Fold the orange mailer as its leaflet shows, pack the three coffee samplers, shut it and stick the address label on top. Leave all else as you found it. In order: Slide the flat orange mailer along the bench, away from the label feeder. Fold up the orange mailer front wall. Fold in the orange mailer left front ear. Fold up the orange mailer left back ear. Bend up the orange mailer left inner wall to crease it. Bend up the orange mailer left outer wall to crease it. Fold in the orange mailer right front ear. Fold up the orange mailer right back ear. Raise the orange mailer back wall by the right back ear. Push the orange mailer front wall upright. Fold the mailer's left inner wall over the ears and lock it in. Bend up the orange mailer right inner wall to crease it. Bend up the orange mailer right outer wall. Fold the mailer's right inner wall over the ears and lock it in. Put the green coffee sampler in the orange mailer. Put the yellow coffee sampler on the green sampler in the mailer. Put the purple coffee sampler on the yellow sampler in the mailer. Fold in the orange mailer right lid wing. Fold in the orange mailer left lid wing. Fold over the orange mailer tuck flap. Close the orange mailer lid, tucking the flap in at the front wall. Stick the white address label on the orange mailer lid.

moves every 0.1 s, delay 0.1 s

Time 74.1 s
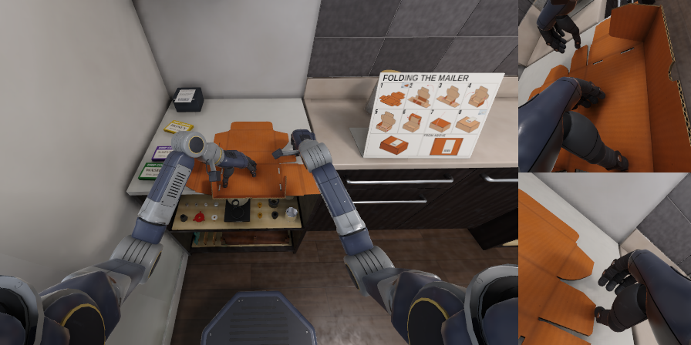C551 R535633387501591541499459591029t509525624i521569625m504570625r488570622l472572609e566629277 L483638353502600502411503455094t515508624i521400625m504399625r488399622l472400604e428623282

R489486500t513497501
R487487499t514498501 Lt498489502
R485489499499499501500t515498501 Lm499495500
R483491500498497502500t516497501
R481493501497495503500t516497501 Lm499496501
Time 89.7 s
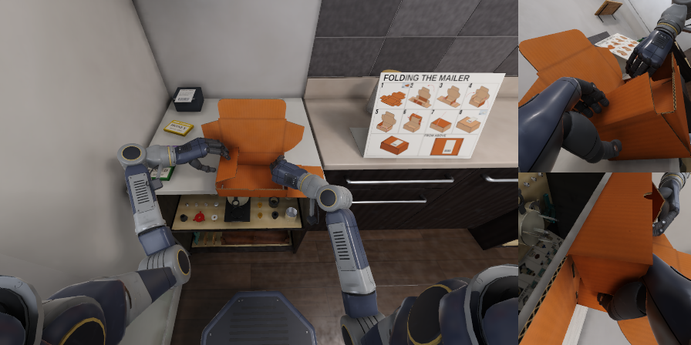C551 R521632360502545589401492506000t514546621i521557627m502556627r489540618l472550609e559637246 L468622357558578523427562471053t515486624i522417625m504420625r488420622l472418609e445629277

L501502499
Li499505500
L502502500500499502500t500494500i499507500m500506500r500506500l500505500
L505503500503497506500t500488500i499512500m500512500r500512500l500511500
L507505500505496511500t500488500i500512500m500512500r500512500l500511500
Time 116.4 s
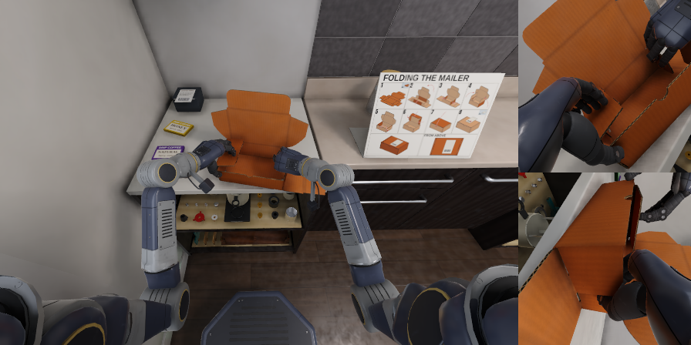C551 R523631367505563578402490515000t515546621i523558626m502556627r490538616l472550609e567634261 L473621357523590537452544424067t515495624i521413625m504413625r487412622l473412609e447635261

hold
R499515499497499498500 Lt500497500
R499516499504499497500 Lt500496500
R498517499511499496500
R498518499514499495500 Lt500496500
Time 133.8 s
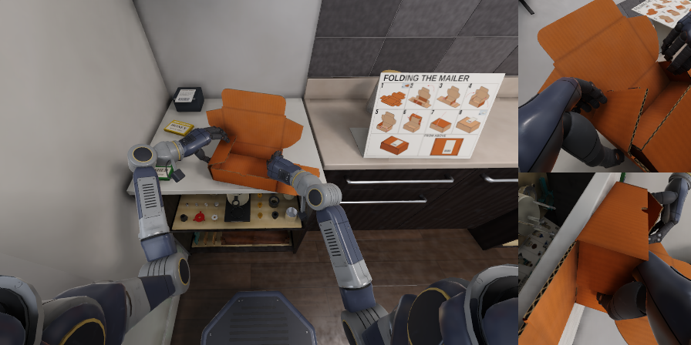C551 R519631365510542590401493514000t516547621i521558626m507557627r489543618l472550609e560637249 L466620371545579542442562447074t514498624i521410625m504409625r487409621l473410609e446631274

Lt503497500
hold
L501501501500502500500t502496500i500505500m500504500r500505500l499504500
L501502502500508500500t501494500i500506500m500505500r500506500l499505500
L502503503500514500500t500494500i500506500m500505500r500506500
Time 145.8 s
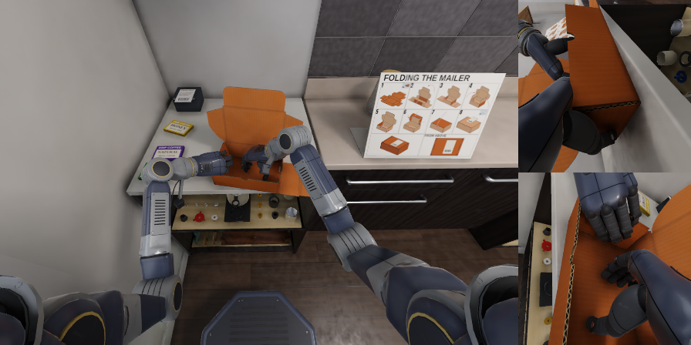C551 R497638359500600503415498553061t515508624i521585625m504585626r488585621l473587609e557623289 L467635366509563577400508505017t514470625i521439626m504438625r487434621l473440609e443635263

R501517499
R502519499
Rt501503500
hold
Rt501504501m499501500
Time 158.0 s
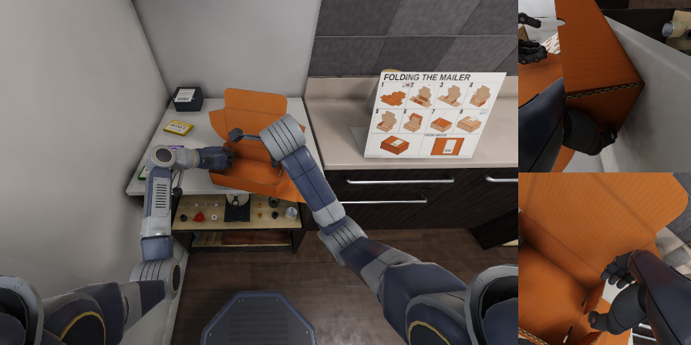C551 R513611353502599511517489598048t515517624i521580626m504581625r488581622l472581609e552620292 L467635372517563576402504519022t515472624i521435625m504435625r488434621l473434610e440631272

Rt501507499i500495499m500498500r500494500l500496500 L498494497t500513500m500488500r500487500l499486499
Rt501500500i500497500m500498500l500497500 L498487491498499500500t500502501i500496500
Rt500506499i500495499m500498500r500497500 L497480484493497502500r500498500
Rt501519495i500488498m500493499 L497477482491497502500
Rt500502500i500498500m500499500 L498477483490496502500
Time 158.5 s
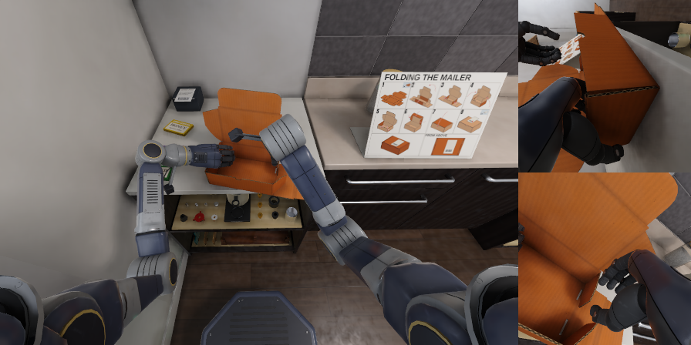C551 R514611353502599511517489598032t516524624i521570625m504572625r488571622l472572609e552620292 L466630369522565572403508523061t515492624i521417626m504416625r488416622l472414609e439630274

Rt501511497i500494499m500496499 L503477486487495502500
Rt499489503i500506502m500501501 L510476490485494502500
Ri500505501 L516478492484493501500
L520482493484492501500
L524490495484492502500
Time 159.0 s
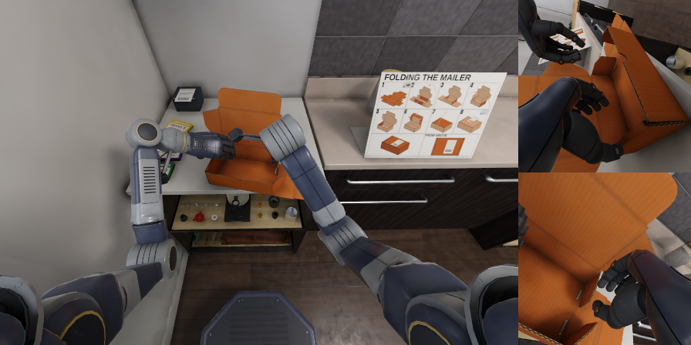C551 R514611353502599511517489598025t515529624i521568626m504569625r488570622l472572609e552620292 L469618361513582555401509511060t515491625i521416626m504416625r488415622l472414609e438625282

R501499499500499500500 L525499497484493502500
R502499498501496500500 L521510499484493501500
R503498498502492501500 L516519500485493501500
R505497497504488502500 L510523501485493501500
R506496496505485503500 L506525501485492501500
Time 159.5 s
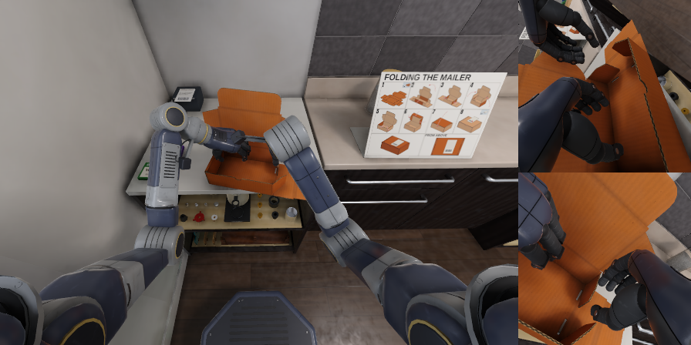C551 R514611353501599512511488599030t515525625i521570626m504569626r488570622l472572609e553621290 L480621359505596529400507494060t515491625i521416626m504416625r488415622l472414609e442620289

R506496495505484503500 L503526502485492501500
R506496495505484503500 L502526502486494501500
R506496496505484503500 L501523501491496501500
R507496496505484502500 L500519500
R507497495506484502500 L500514499
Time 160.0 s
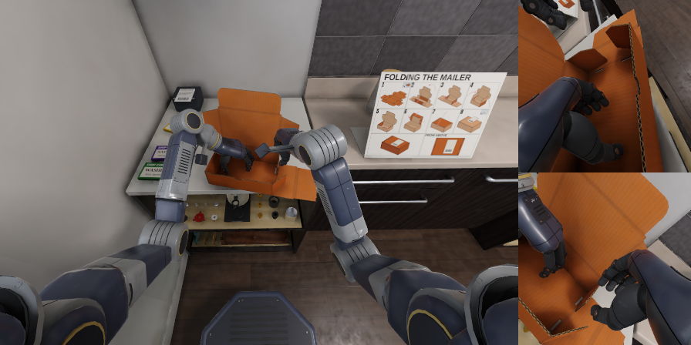C551 R517609351490597520482478596030t515525625i521570626m504570626r488570622l472572609e560626282 L481635360500600503402501481060t515491625i521416626m504416625r488415622l472414609e444619290

R507498494506484503500 L500509499
R507499495505483503500 L500510498t499499500
R507501496504483503500 L499512499i499499500
R506503496504484503500 L499515499
R506503496505484503500 L499516499t499497500i499498500
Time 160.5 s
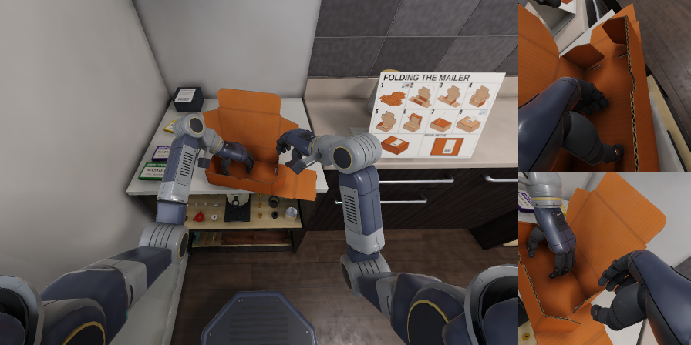C551 R520608350478594525455467583030t515525625i521570626m504570626r488570622l472572609e564630275 L481638361500600504402501480061t515492624i521417626m504416625r488415622l472414609e444620290

R506504496505484502500 L498517499499499500500
R506505497505484502500 L498516499499497499500i500497500
R505506497505483503500 L498516500499495499500t500496500
R505506496505483503500 L498516500499493500500
R505506496505484502500 L498516500500493500500m499500500
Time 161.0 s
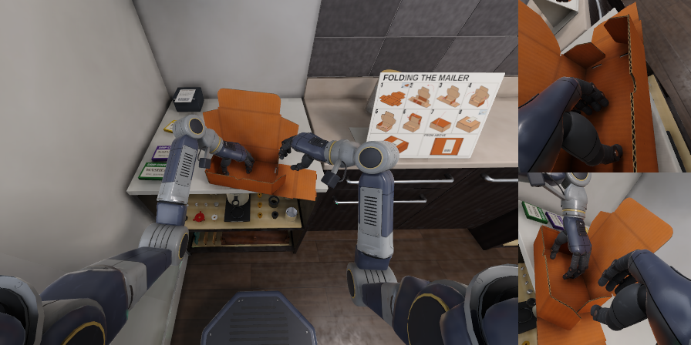C551 R523610348465590526434457561030t515525625i521570626m504570626r488570622l472572609e566632270 L481638361500600504403501476061t514492624i522417625m505416625r488415622l472414609e444621290

R504506497504485502500 L498516500500494500500t502496501i498497500
R503505498503487502500 L498516500499495500500t503496501
R502504499503491502500 L499516500499496500500t504495501i497498500
R501502500 L499516499t505495501
R500501500500499500500
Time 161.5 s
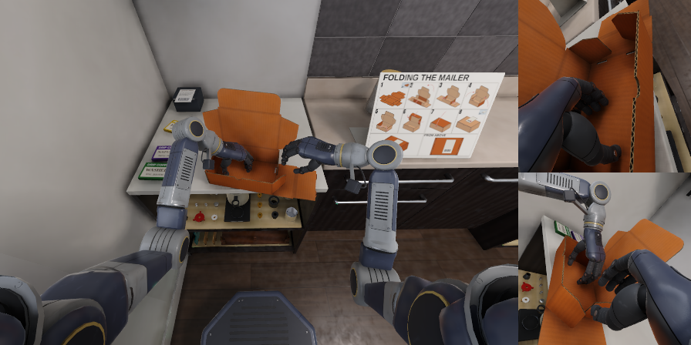C551 R525612345455586523423449539030t515525625i521570626m504570626r488570622l472572609e567632270 L481638362499600504405501467062t512492624i522415625m504416625r488415622l472414609e444622288

R499500501 L498516499499499499500t506495501
Lt507494501
hold
Lt507494501i499500501
Li499501501
R498500501 Lt508494500
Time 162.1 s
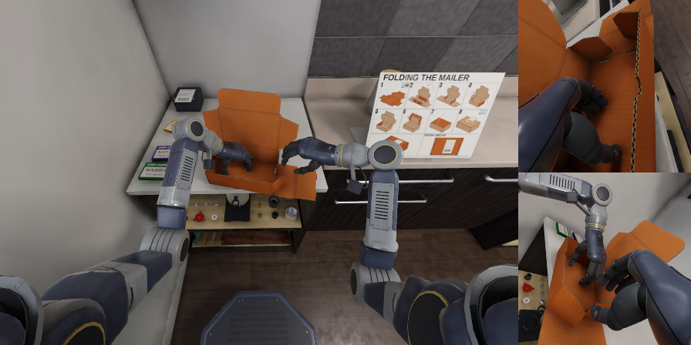C551 R525612345455586523423449538030t515525625i521570626m504570626r488570622l472572609e568632270 L481638362499600504406500467062t513492624i520414625m504416625r488415622l472414609e444622288

Lt505496500i499500500
Lt503492500i500503500m500502500
R500500500 Lt503486500i500507500m501504500
hold
R494508498499503500500 Lt502489500i500506500m500501500
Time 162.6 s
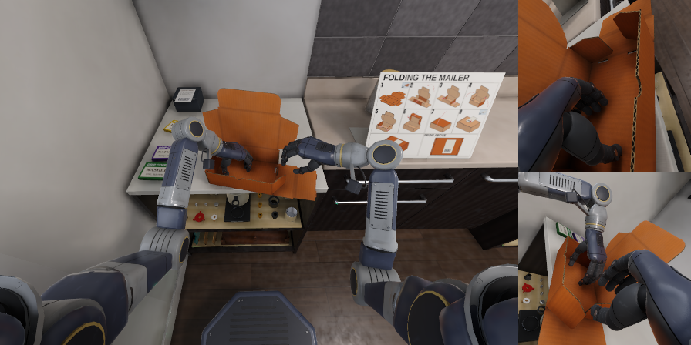C551 R525612345455586523423449538030t515525625i521570626m504570626r488570622l472572609e567632270 L481637362499600504406501467060t513491624i521414626m504418625r488415622l472414609e444622288

R484523494499508500500 Lt502492500i500505500m500499500
R481530495499509499500 Lt502493500i500504500m500498500
R488526501500505499500 Lt502495500i500503500
R492518507 Lt502496500
R490509512 Li500503500m500499500
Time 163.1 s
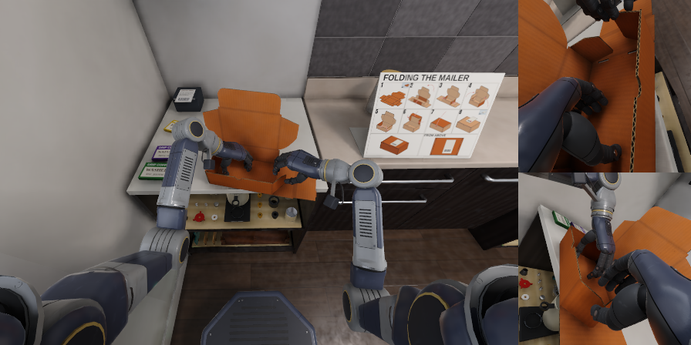C551 R519624344458587526427450546030t515525625i521570626m504570626r488570622l472572609e562636260 L481638362499600505406501466061t513491624i521414625m504418625r488415622l472414609e444622288

R486503514499499499500 Lt502497501i500502500
R484500513499498498500 Lm500498500
R481501511498497497500
R479503508498497496500
R478505504498497495500e504495514
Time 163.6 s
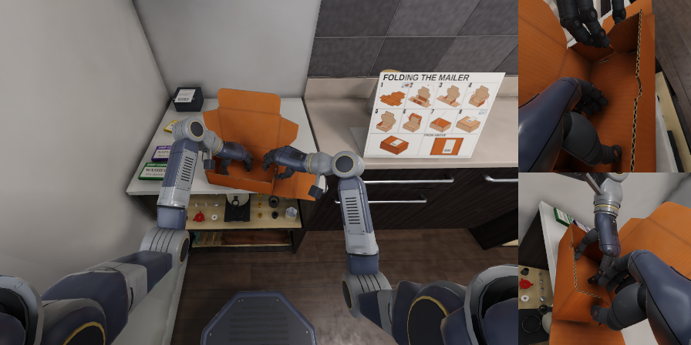C551 R510626351460589523423454545030t515524625i521570626m504570626r488570622l472572609e562634266 L481638362499600504406501466062t513492624i521415625m504416625r488415622l472414609e444622288

R478505499498496496500 Lt502495500i500502500
R481505496498497496500
R483503493498497496500 Lt502494500m500501500
R486502493 Lt502495500
R490501493499499499500 Lt502496501m499500500
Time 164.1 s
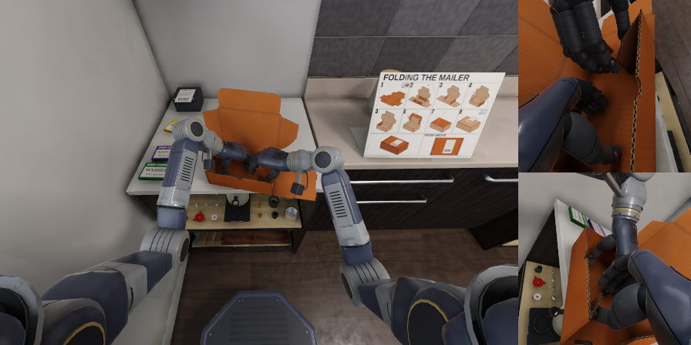C551 R500628349466593517417462541030t514524625i521570626m504570626r488570622l472572609e563632272 L481638362499600504406501466062t513492624i521414625m504416625r488415622l472414609e444622288

R497496497
R508487506t501500499 Li500502501
R514476509
R514468506 Lt502497500m501500500
R511471502500502501500 L499516498499499499500t502496500
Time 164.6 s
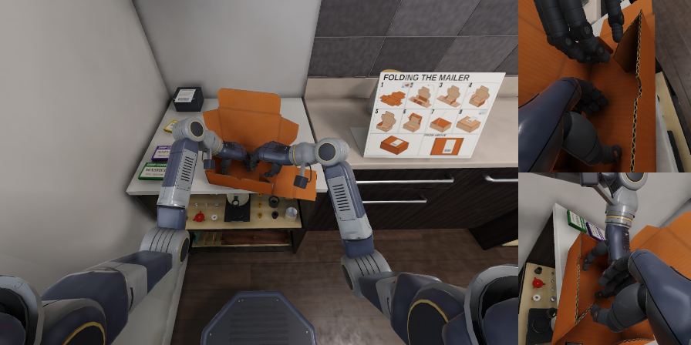C551 R502620350467593516417463541031t515524624i521570626m504570626r488570622l472572609e564630276 L481638362500600504406501466062t513492624i521415625m503416625r488415622l472414609e444622288

R508484501501505501500 L499516499499497499500t502494500i500503500
R508494501501509501500t500500501 L498516501499496500500i500502500
R511497502501513501500 L498516503499494500500t503495501
R512496502501514502500 L498516504499493500500i498501500
R512496502501514502500 L499516504500494500500t502496501
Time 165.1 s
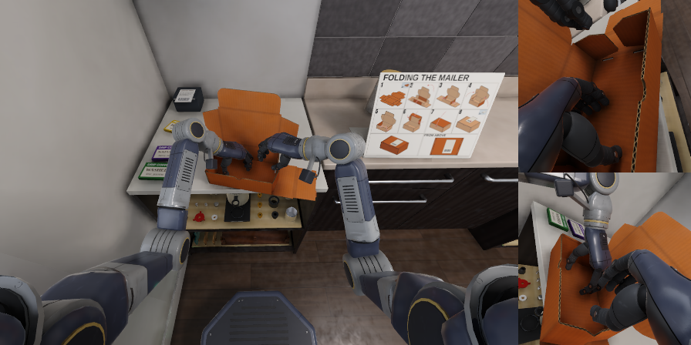C551 R508613351468592523425460553031t515524625i521570626m504570626r488570622l472572609e565629277 L481638363500600504409501460062t513494624i523416625m504416625r488415622l472414609e445623288

R513496502501515501500 L498516503500496500500
R513496502501515501500 L498516501t501493500
R510496502501513502500 Lt501491500i499501500
R507497502501509501500 Lt501490500m500501500
R516500506501509500500
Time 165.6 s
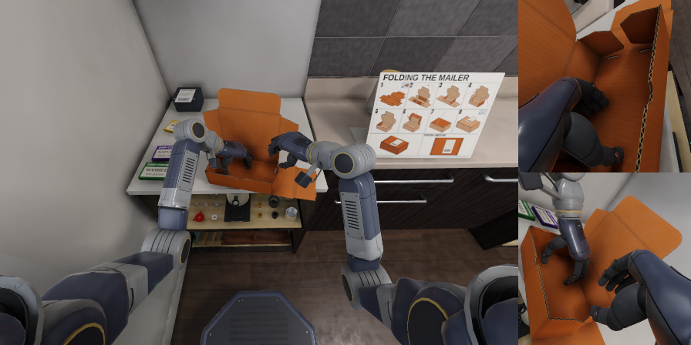C551 R515610351472590533443457570030t515524625i521570626m504570626r488570622l472572609e563633270 L481638364499600504410501456064t515495624i522417625m504416625r488415622l472414609e445623288

R533501515502513501500 Lt500491501
R545504520503515501500 Lt500492501i499501501
R548508518503515501500 Lt500493501i499500501m500500501
R548513512503516501500 Lt500492500
R548519505503516501500 Lt500490500i499501500
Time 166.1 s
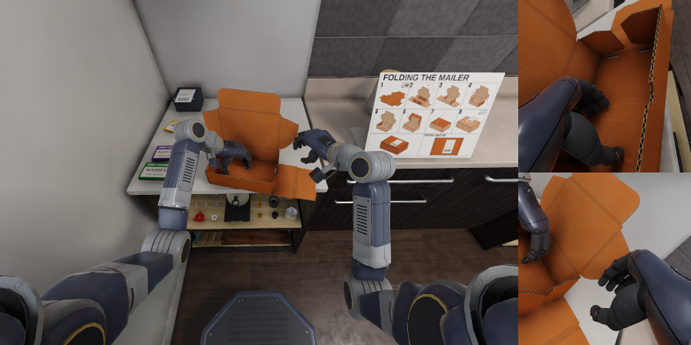C551 R536612359480588543463452580030t515524625i521570626m504570626r488570622l472572609e563634265 L481638364499600504410501456063t515495624i522417625m504417625r488415622l472414609e445623288

R542526500503516501500 Lt500489500
R532536499503516501500 Lt500490500
R519538500502514500500 Lt500491500i499501500
R506531500501511500500 Lm499500500
R499520501501507500500 Lt500492501i499500501
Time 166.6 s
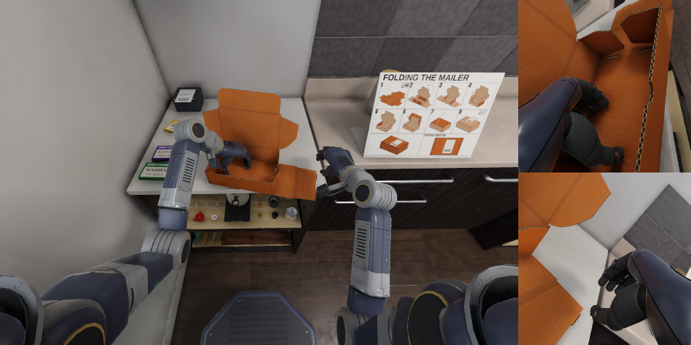C551 R555629360492585552487448584030t515524625i521570626m504570626r488570622l472572609e556638247 L481638364499600504410501456064t515495624i522417625m505417625r488415622l472414609e445623288

R498509501 Lt500493501
hold
Lt500492500i499500500
Lt501489500i499501500m500501500
Lt501487500i499502500
Lt501488500
R500501502 Lt500489500i499502500
Lt500491500i499501500
R500501502
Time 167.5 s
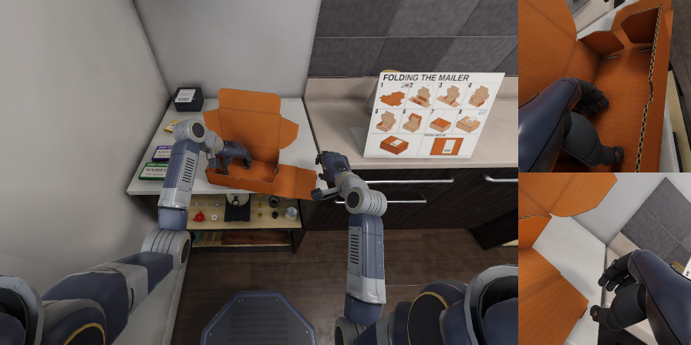C551 R554632360494585553491447584030t515524625i521570626m504570626r488570622l472572609e553638243 L481638364499600504410501456063t515495624i522417625m504417625r488415622l472414609e445623288

L499516500t500492500i499500500m500499500
Lt500493500
R500502499
R498506489 Lt500494500
R497510480 Li499499500
R497510485 Lt500494501
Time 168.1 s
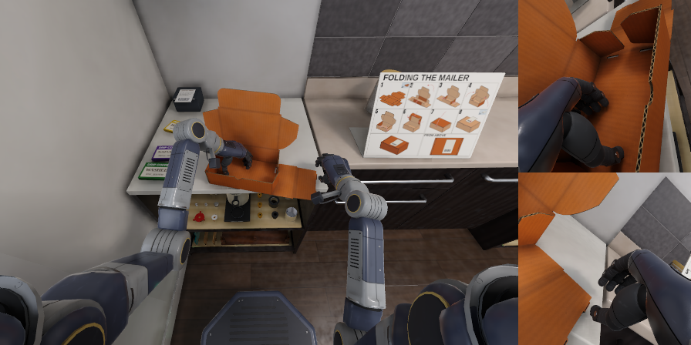C551 R554634356494585553491447584030t515524625i521570626m504570626r488570622l472572609e552638241 L481638364499600504410501456063t515495624i522417625m504417625r488415622l472414609e445623288

R497509496
R494506502
R490504503t500499500 Li499499501
R489503504 Lt500493500
R490501504t501497501 Lt500492500i499500500
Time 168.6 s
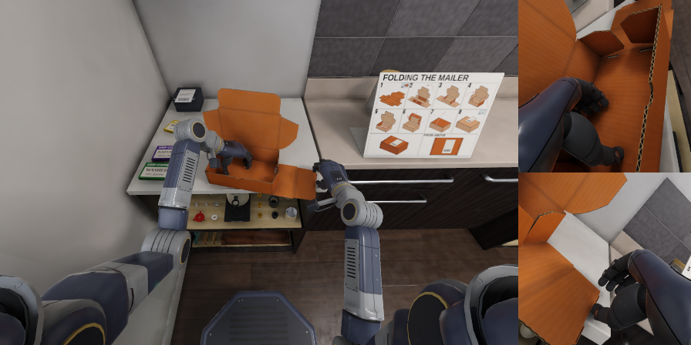C551 R551636354494585553491447584028t514527624i521570626m504570626r488570622l472572609e550637235 L481638364499600504410501456063t515495624i522417625m504417625r488415622l472414609e445623288

R491498503t503497501 Lt501489500i499501500m500501500
R492494503 Lt501490500m500501500
R492490503t508499500
R491488502t510500500 Lt501491501i499500501
R490488502t512502500
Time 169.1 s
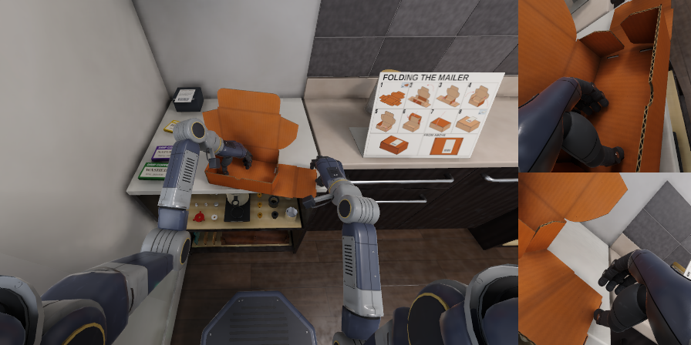C551 R549632355495585553491447584033t508522624i521570626m504570626r488570622l472572609e551637237 L481638364499600504410501456064t515496624i522417625m504417625r488415622l472414609e445623288

R489487502t513503500 Lm500499500
R489487502t515503500
R489489502t516504500 Lt501488500i499500500m501500500
R485492502501496502500t517504500 Lt501486500i499502500m500501500
R480496503503492502500t517504500 Lt501484500m500502500
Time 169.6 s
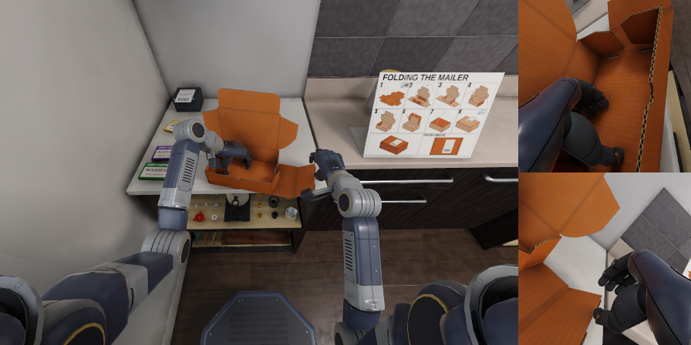C551 R546625355495585553490447584032t510523624i521570626m504570626r488570622l472572609e553638242 L481638364499600504410501456064t515496624i521418625m504417625r488415622l472414609e445623288

R475499504504488502500t518503500 Lt501485500
R471502506503485503500t519503500 Lt501486500
R469507508503483503500t519500501 Lt501488500i500502500
R473509508503483503500 Lt502490500i500501500m500499500
R492497499502487502500t506486504 Lt501492500
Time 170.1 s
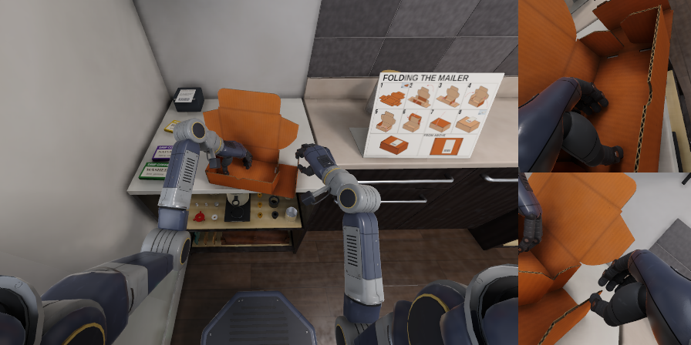C551 R534622357479580557471440574017t526538621i521570626m504570626r488570622l472572609e554638245 L481638364499600504410501455062t514494624i521416625m504418625r488415622l472414609e445623288

R511484489500490501500t503483504 Lt500493500i499501500m500498500
R516483478500494500500t500484503
R512489469t491493501 Lt500494500i499500500
R500497462t488501500 Li499499501
R487504459t488505499 Lt500494501
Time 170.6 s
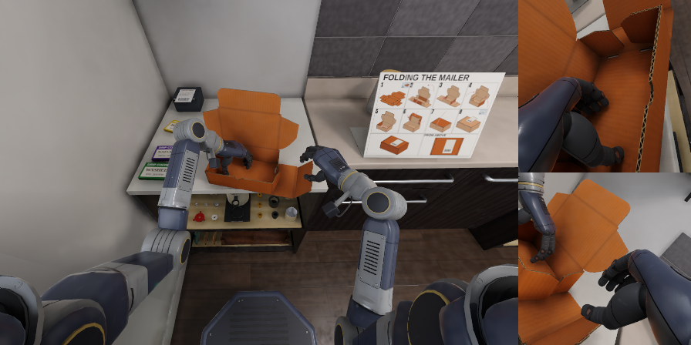C551 R538615345471579555463438570035t525519625i521570626m504570626r488570622l472572609e553638243 L481638364499600504410501456063t515495624i522417625m504417625r488415622l472414609e445623288

R477512465t493504499e471489451
R472520476e474485454
R476532491 Lt500492500i499500500
R483540503 Lt501489500i499501500m500501500
R492536506 Lt501488500i499502500
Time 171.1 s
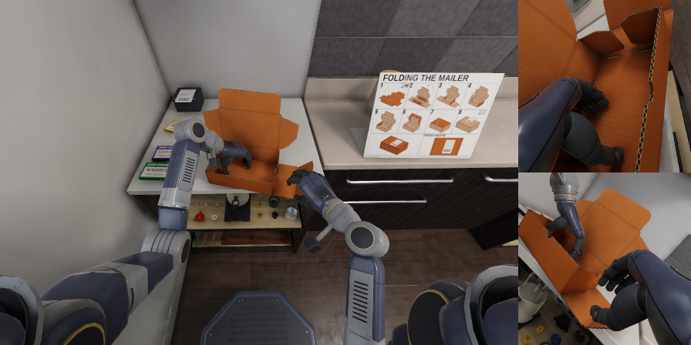C551 R526626332472579555463438570030t515524624i521570626m504570626r488570622l472572609e540632219 L481638364499600504410501456063t515495624i522417625m504416625r488415622l472414609e445623288

R498526504
R500514502 Lt501490500
Lt500491500i499501500
Lt500492500
Li499500500m500499500
R500501502t500496500i500504500m500504500r500504500l500504500 Lt500493500
R499505505t500490500i500510500m500510500r500510500l500510500 Lt500494501
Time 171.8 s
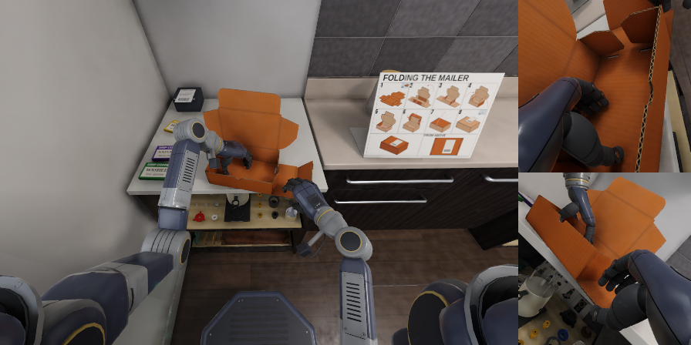C551 R525636333471579554463438570030t515524624i521570626m504570626r488570622l472572609e539630215 L481638364499600504410501456063t515495624i522417625m504417625r488415622l472414609e445623288

R499509508 Li499500501
R500511509
R500510509
R501505516 Lt501490500i499500500
R502500521 Lt501487500i499502500m500501500
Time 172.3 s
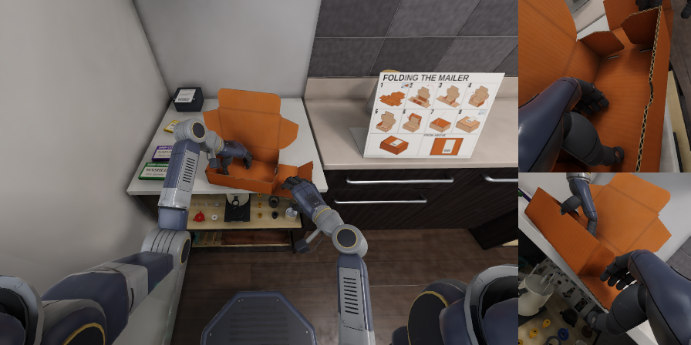C551 R525640336471579554463439570050t515514624i521579626m504579626r488580622l472582609e541631218 L481638364499600504410501456064t515496624i521417625m504416625r488415622l472414609e445623288

R502494516 Lt501486500m500502500
R500490507 Lt501487500m500501500
R499486503 Lt501489500i499502500
R498483503 Lt501490500i499501500
R497482505t500502500 Lt500492500m500499500
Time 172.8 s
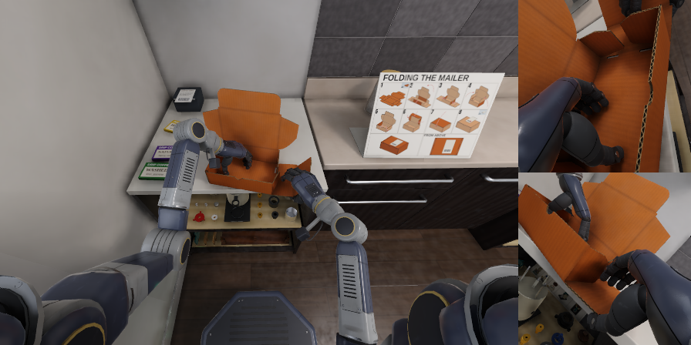C551 R526636342472579554463439570052t515513624i521580626m504579626r488580622l472582609e545635225 L481638364499600504410501456063t515495624i521417625m504418625r488415622l472414609e445623288

R495482506 Li499500500
R493482506t499504500 Lt500493500
R490483506t499505500 Lt500494501
R488485507i500498500m500498500r500494500l500494500 Li500500501
R489487506t500510499i500496499m500497499l501500500
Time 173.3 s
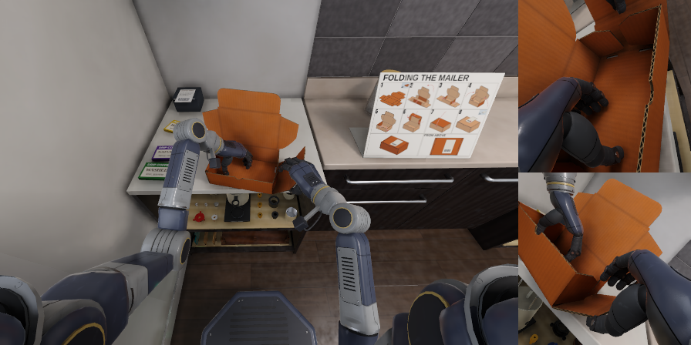C551 R522626345472579555463438570054t515511625i521580626m504579626r488580622l472582609e549636232 L481638364499600504411501455063t515495624i521416625m504417625r488415622l472414609e445623288

R501486502t502515498i500493499m500496499 Lm500499500
R514484498t502515498l500501500 Lt500492500
R519485496t502511499i500496500m500497500r500497500l499501500 Lt500489500i499501500m500501500
R516487497t501505500m500497500r500495500l499501500 Lt500487500i499502500
R503492501t501502500
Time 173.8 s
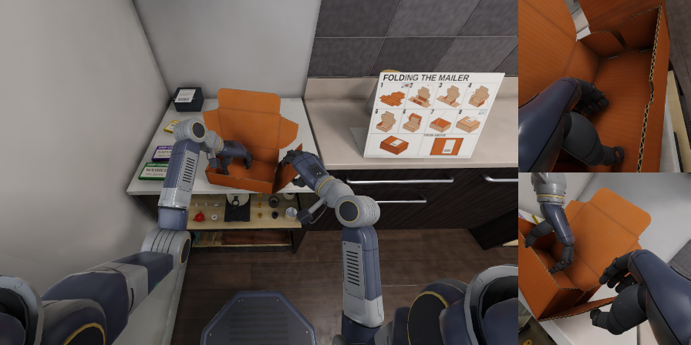C551 R525618344471579555463438570038t514521623i521572625m504575625r488573622l473581609e551637237 L481638364499600504411501455063t515495624i521417625m504417625r488415622l472414609e445623288

R493497503m500498500r500499500 Lt501489500
R501500500t502501500r500499499l500501500 Lt501491500i500501500
R516502498t503501500 Lt500492500m500499500
R526502497i500501500 Lt500493500
R530501497499501501500t501500500r499500500l500501500 Li499500500
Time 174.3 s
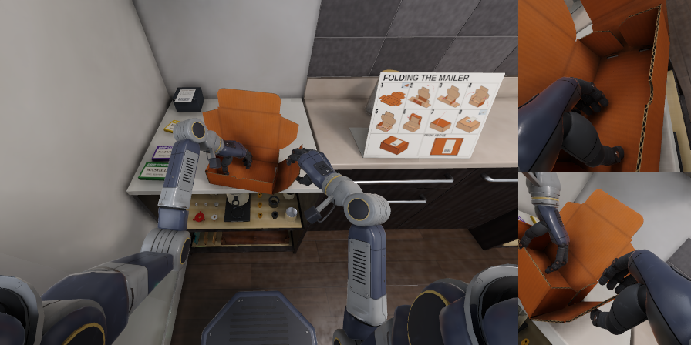C551 R529615344471579554463439570037t514520624i521571625m504572625r488571621l473583609e552637238 L481638364499600504411501455063t515495624i521416625m504418625r488415622l472414609e445623288

R528504500498506502500t500496501i500506501m500505501r500507500l500497500 Lt500494501
R525507505497512504500t500494501i500507501m500507501r500509500l500498500
R521511509496515505500r500508500l500499500
R516514511496516505500m500503500 Li500499501
R509518512496516505500
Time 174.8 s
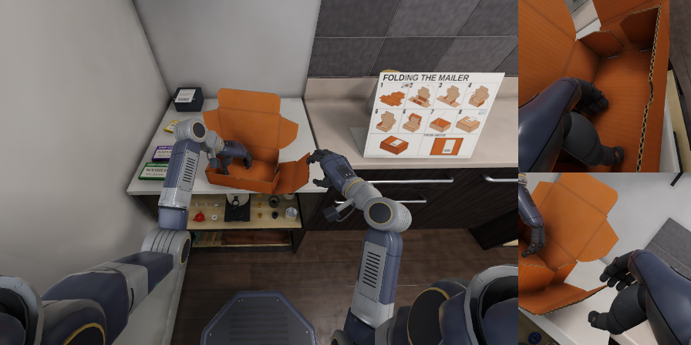C551 R544618345475579555478440577048t515515625i521578626m504578626r488579621l473581609e549637237 L481638364499600504411501455063t515495624i521417625m504417625r488415622l472414609e445623288

R503520513497515505500 Lt500493500i500500501
R500521512497515505500 Lt500491500i500501500
R498520511497515505500 Lt500489500m500501500
R498515509497512504500 Lt500490500
R499510506498508503500
